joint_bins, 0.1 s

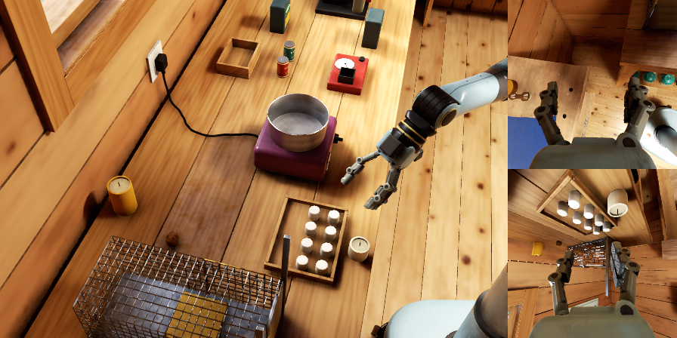R joints -26 9 127 7 -56 -3, 380 -260 146, 71 4 -70, -13 99 -7, 63. L joints 17 11 98 24 -74 144, 594 249 219, 64 -23 -73, -55 -81 -23, 104. Torso joints 672. Camera 908 249 1011, -32 -58 -75, -88 48 0

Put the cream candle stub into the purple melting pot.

139 114 117 117 108 126 155 128 128 128 128 128 128 255 128
